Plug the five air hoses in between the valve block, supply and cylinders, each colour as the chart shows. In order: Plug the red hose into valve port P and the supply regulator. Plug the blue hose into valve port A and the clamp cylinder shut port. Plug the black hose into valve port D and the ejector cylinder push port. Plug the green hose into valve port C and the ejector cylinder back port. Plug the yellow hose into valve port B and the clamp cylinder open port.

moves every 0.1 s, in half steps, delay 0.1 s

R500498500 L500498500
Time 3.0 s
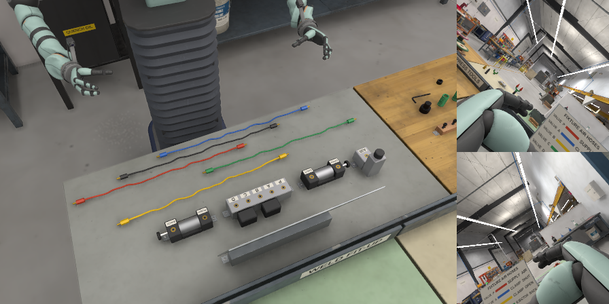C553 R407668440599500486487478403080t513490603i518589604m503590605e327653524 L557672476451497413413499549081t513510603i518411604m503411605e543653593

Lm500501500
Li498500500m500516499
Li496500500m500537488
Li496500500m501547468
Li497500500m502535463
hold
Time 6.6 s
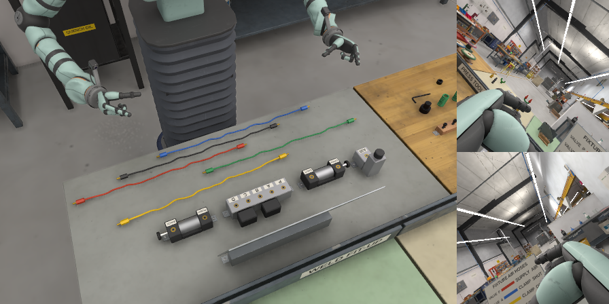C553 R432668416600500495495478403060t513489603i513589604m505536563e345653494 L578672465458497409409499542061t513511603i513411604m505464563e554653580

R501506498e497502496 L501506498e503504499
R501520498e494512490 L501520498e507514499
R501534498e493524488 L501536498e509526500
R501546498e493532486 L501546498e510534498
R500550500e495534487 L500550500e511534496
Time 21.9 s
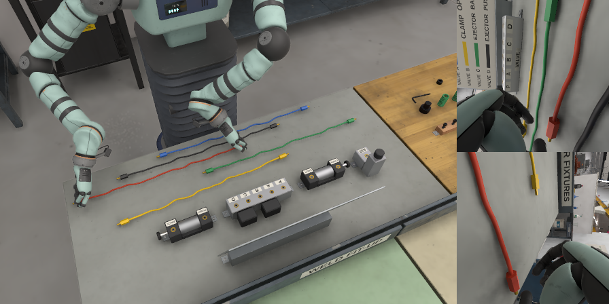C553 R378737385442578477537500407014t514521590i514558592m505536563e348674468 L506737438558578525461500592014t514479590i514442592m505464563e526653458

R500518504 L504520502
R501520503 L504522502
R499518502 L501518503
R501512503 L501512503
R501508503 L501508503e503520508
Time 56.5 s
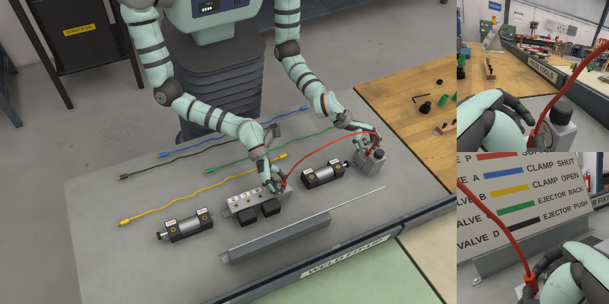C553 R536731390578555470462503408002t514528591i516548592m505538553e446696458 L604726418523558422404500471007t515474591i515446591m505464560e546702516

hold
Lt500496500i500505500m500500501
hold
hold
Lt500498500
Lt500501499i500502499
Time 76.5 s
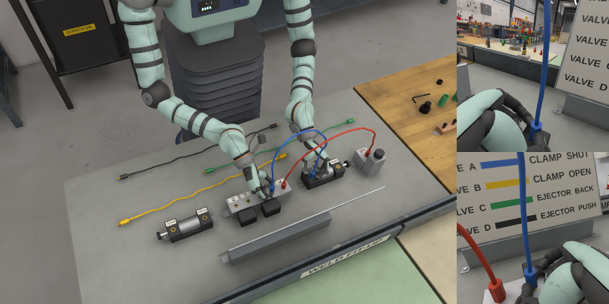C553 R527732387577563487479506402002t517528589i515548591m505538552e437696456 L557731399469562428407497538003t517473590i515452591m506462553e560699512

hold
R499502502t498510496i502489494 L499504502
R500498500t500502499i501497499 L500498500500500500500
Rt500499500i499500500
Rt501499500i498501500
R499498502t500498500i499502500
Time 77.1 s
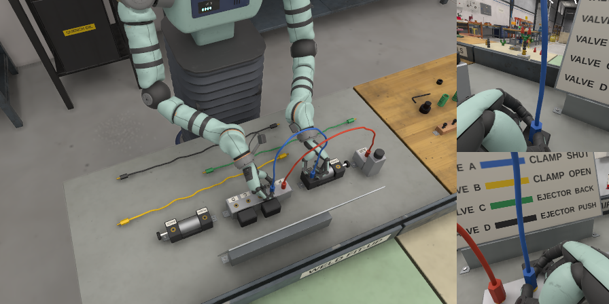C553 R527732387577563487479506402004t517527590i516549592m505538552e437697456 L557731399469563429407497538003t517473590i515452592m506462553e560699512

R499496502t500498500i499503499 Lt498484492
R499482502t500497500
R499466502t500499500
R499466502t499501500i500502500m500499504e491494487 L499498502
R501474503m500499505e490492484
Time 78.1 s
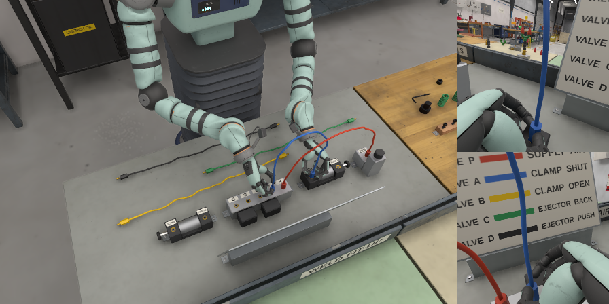C553 R527726387577563487479506402007t515525590i515554591m505537560e435696454 L557731399469562428407497538003t515472591i515451592m506462553e560699513

Rt500504501i501495501
hold
Rt500503500i500496500
Rt500502500i500499499
Rt500501498i500496497m500500499
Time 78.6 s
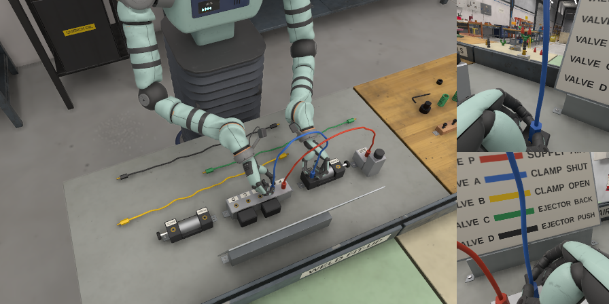C553 R527726387577563487479506402001t515529591i515549592m505536563e435696454 L557731399469562428407497538003t515472591i515451592m506462553e560699513

Rt501506496i502491495m500500498
Rt501510494i502488493m500500497
Rt501509495i502489494m500500497
Rt499499502i498503502m500500502
hold
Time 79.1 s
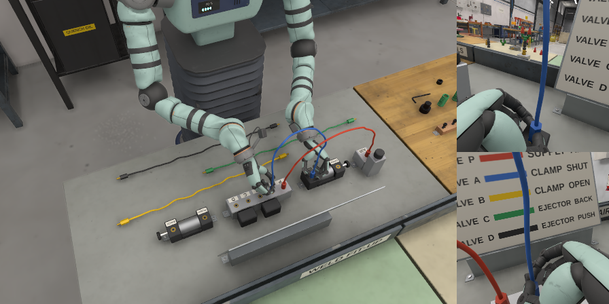C553 R527726387577563487479506402000t516532589i518545590m505536559e435696454 L557731399469562428407497538003t515472591i515451592m506462553e560699513

R500500500i497504501
R500508500t499499501
R500512500i498502501 Lt498485492i504517488
R500514500
R500514500
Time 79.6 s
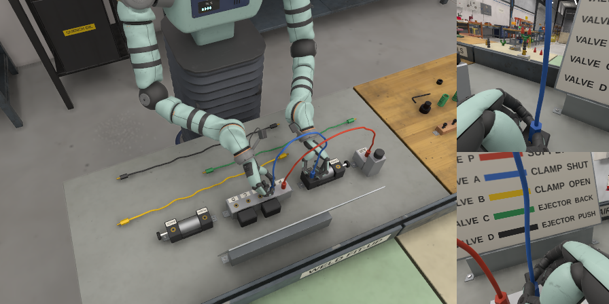C553 R527727387577562487479506402000t515531590i515548591m505536563e435696454 L557731399469562428407497538003t515472591i515451592m506462553e560699512

R497516501
R497516501i499502502
Rt499503499i500499500m500500499
R497516501t500505498i501496499m500500497
Rt500508496i501494498
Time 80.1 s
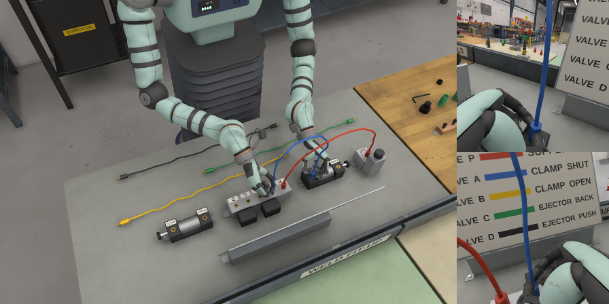C553 R528727387577562487479505402000t516531590i516547590m505536562e436695454 L557731399469562428407497538003t515472591i515451592m506462553e560699512

Rt500508496i501493498m500500497
Rm500500497
Rt499508497
Rm500500497
hold
Rm500500497
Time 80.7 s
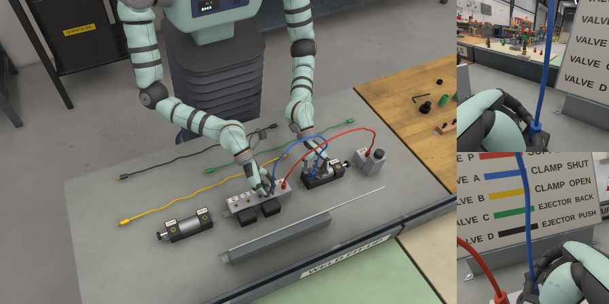C553 R527728386577562487479505402000t517532589i517546589m506536556e436696454 L557731399469562428407497538003t515472591i515451592m506462553e560699512

hold
Rm500500498 L500498500
hold
hold
Rm500501499
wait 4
R499504502500500500500t499507497i500495499 Lt499488495i503514491
R500498500t499504499i500498500m500500502 Lt499496498i501505497
R500498500501500498500t498496501i499504501m500499506 Lt500501500i500499500
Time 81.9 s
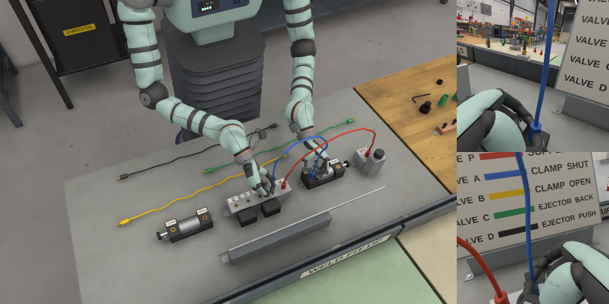C553 R527727387577562487479505402000t516532589i516546589m506537553e436696454 L557731399469562428407497538003t514472591i515451592m506462553e560699512

Rt498492501i498509502m500500507 Lt500502500
R493498501t498491501i498509502m500500505 L501498507t500502500i500497500
R485496504t498491502i498508502m500500505 L506496516t500502500i500497500
R474494508498498504500t499494501i500503501 L509494527502502496500t500505500i499493500m500500501
R465490512498498508500t500499500 L510490536505504494500t500506501i499493500m500501505
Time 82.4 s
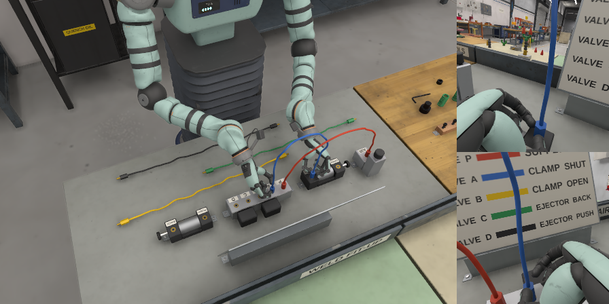C553 R525727387577562487479505402011t514522591i514556592m506537561e434696455 L558731401469563429407497538007t514475591i515448592m506462553e561699514

R459488516499494517500i500499500 L510488540512508488500t500504500m500500505
R456486517496490527500 L510488545520510481500m500500505
R456486519496490531500t500501500e463490485 L507486546522512477500m500500505
R457488521498490532500 L503486546525514476500
R457486521497488534500 L500486542524514478500m500500503e525492512
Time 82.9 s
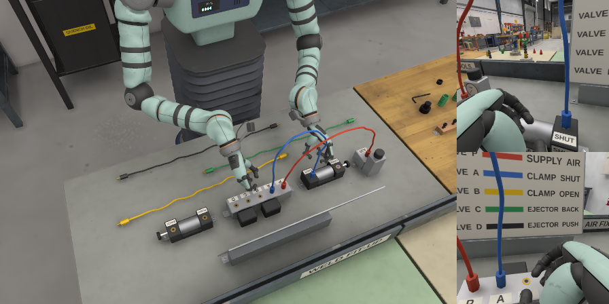C553 R513725391563577490485499401011t514522591i514556592m506537563e424695454 L561729413475578442411505546015t514480591i514442592m506463560e566699522

R454486522495488533500 L500484542522514477500e523492511
R449488522496490531500 L499484544523514475500e515496511
R449488522496490531500 L496486545525512476500e508498511
R447488523495490533500 L496488545524512478500
R442490523497490534500 L495488542522512477500
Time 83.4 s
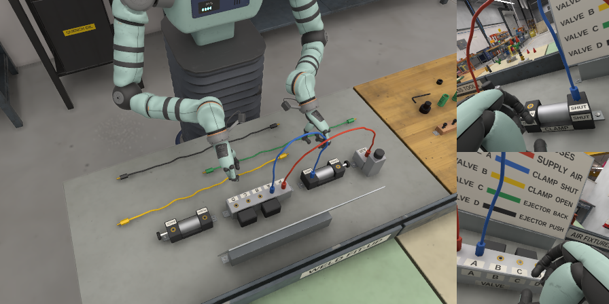C553 R499722397537593492497492400011t514523591i514556592m506537563e415693453 L561726426488592464420513559015t514480591i514442592m506463562e571698526

R439492522497490534500 L494488544523512475500
R434494522495490533500 L495488547525514476500
R432496523496490531500e459486502 L495490547524514478500
R432496523498490532500 L494492546524512478500
R429498524497490534500 L495494547523512475500e498502508
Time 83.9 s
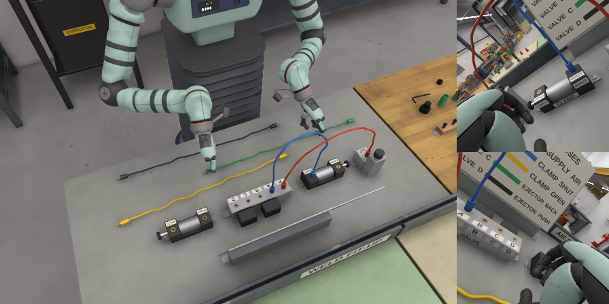C553 R480721403508599490510489401011t514523591i514556592m506537563e405691454 L561723439506599485432515572015t514480591i514442592m506463562e571698530

R427502523495490533500 L495496548523512475500e501500512
R427504523495490533500 L495498548525512476500
R426504525497490534500 L495500548524512478500
R428508525498490532500 L494504550524512478500
R430510526496490531500e455476510 L494506550523512475500
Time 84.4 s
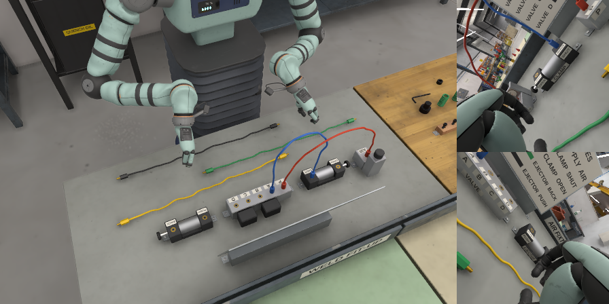C553 R459722410478596486523491403011t514523591i514556592m506537563e393687458 L560723453528596505444512582015t514480591i514442592m506463562e570699534

R435514529495490533500e460476510 L492510549523514475500
R441516530497490534500 L490514548524514478500
R449518533497490534500 L488516548524512478500
R457520535496490531500 L487518545524512478500
R470518530497492525500 L490516535518510482500e497502507
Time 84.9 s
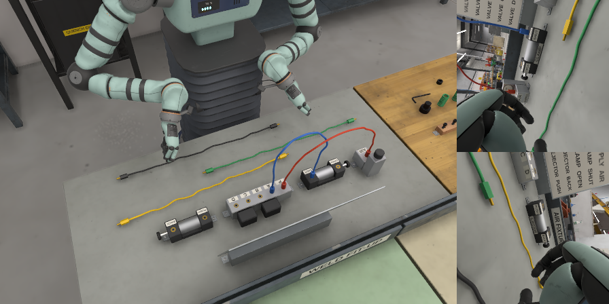C553 R442727418451584479535497406011t514523591i514556592m506537563e383681462 L558727466550584520457504590015t514480591i514442592m506463562e568699540

R485514522498494519500 L492514527513506486500e498500504
R494506513 L496506513
hold
L499498502500500500500
hold
hold
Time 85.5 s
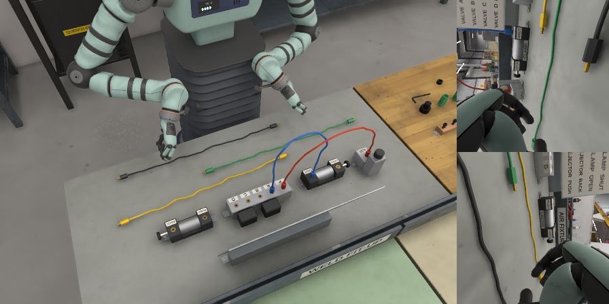C553 R438730421443578476539500408011t514523591i514556592m506537563e382682465 L557729471558578524461500592015t514480591i514442592m506463562e567699541

hold
L501498503
R501496503 L500498504
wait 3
B500496500
B500484500
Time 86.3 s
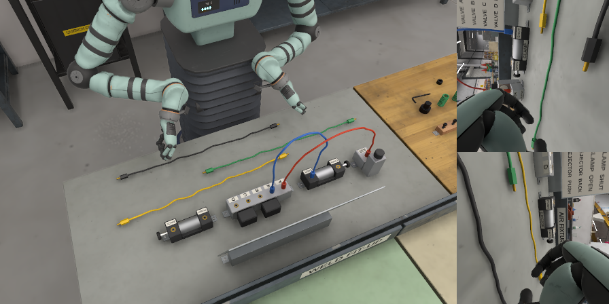C553 R438729421443578476539500408011t514523591i514556592m506537563e382682465 L557729471558578524461500592015t514480591i514442592m506463562e567699542

B500468500
R490500497500500500500 L490494497 B499456500
B499450500
B500452500
B500461501
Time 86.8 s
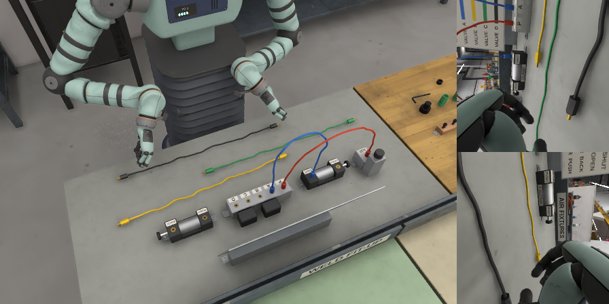C553 R418730414442578476539500408011t514523591i514556592m506537563e365682458 L537729463558578524461500592015t514480591i514442592m506463562e550700535

B500477501
R513492506
hold
hold
hold
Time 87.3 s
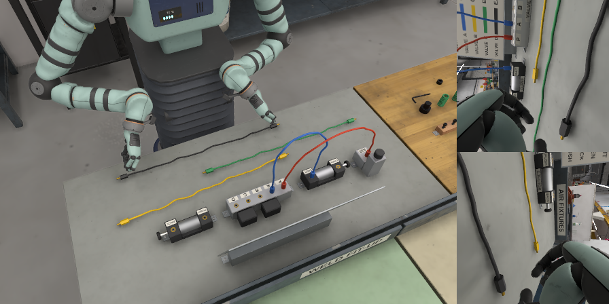C553 R412729411442578475539500408011t514523591i514556592m506537563e356683454 L531730461558578524461500592015t514480591i514442592m506463562e541699531

hold
hold
hold
hold
R494504495t500498500i500502500 L513508504
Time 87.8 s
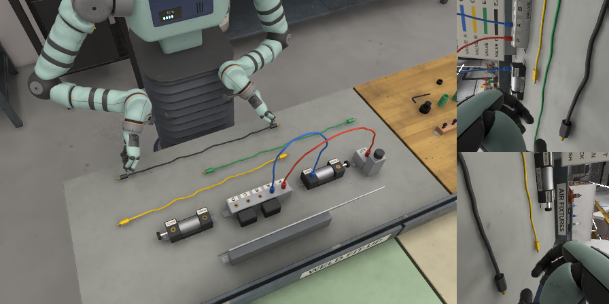C553 R411729410442578476539500408011t514523591i514556592m506537563e355682454 L530729461558578524461500592015t514480591i514442592m506463562e540699531

R485518486500502500500 L521520503
R483538485500504500500 L519540502
R485552490 L514552502
R491544496 L508544502
R497530501e507504495 L504528502
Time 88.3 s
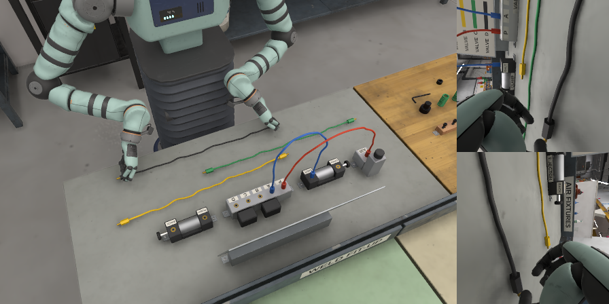C553 R408739407441578477537500407013t514521591i514558592m506537563e355681453 L534739461558577524461500592015t514480591i514442592m506463562e544698531

R501518503e507502495 L501518503e506498492
R501508503e506502496 L499510502e505498494
R500502500 Le502500496
L499500502
Ri500501500
Lt500499500
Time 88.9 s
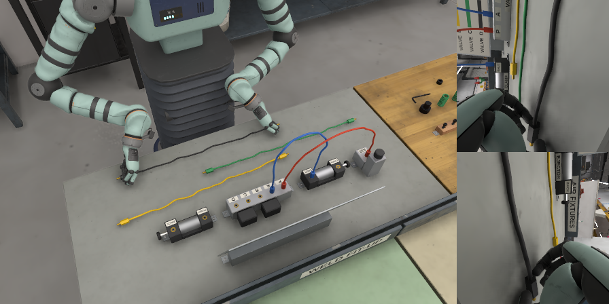C553 R408743407442578477537500407013t514521591i514557592m506537563e356682452 L534743461558578524461501592015t514480590i514442592m506463562e545697530

Rt500503500i500497500 Lt501497500i501503500
Rt501505500i501495500 Lt501495500i501505500
R502496501 L501498503
R501496503i501495500 Li501505500
Ri500495500 Lt500498500i500505500
Rt500502500i500495500 Li500505500
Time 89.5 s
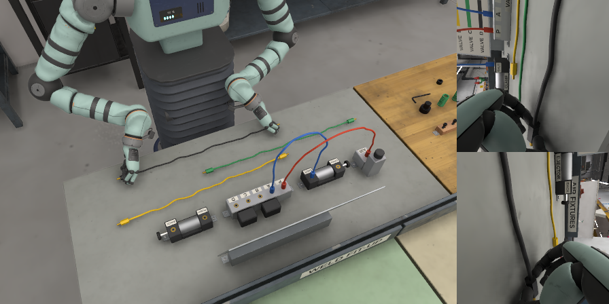C553 R408743407442578477537500407007t515525591i515553591m506537563e356682452 L534743461558578524461501592008t514475590i515446592m506463562e546697530

Rt500502500i500495500 Lt500498500i500505500
Rt500499500i500499500 Lt500497500i500505500
R499498502t500504497i501495497m500500499 Lt500501500i500501500
Rt501510494i502490493m500500497 L499500502t501496498i501505497m500500499
Rt502515492i503487491 Lt501490494i502510493m500500497
